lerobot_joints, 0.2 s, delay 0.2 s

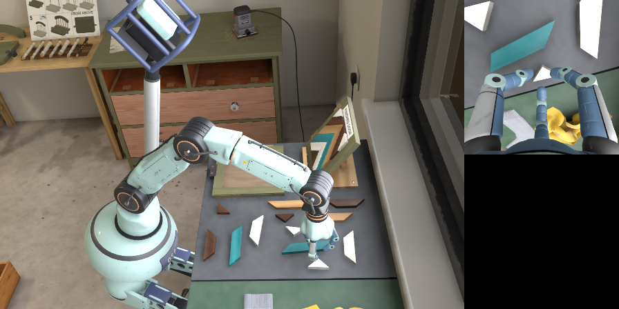R joints 6 25 71 2 70 28, 588 -54 59, 1 1 -100, 83 -56 0, 32, tips 0 -24 147, 21 12 147, -21 12 147. Torso joints 22. Base. Camera 767 -947 1226, -31 69 -65, 94 32 -11
{"j1.pos": 5.9, "j2.pos": 24.8, "j3.pos": 70.8, "j4.pos": 1.9, "j5.pos": 69.9, "j6.pos": 28.0, "grip.pos": 22, "thumb_x.pos": 0.0, "thumb_y.pos": -23.7, "thumb_z.pos": 146.8, "index_x.pos": 20.8, "index_y.pos": 12.1, "index_z.pos": 146.8, "middle_x.pos": -20.8, "middle_y.pos": 12.2, "middle_z.pos": 147.0, "t1.pos": 22.0, "forward.pos": 0.0, "left.pos": 0.0, "turn_left.pos": 0.0}

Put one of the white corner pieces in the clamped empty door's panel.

{"j1.pos": 7.2, "j2.pos": 27.1, "j3.pos": 69.2, "j4.pos": 1.8, "j5.pos": 70.2, "j6.pos": 12.0, "grip.pos": 23, "thumb_x.pos": 0.0, "thumb_y.pos": -23.9, "thumb_z.pos": 146.9, "index_x.pos": 21.3, "index_y.pos": 12.4, "index_z.pos": 146.9, "middle_x.pos": -21.4, "middle_y.pos": 12.1, "middle_z.pos": 147.0, "t1.pos": 22.0, "forward.pos": -0.1, "left.pos": 0.0, "turn_left.pos": 0.0}
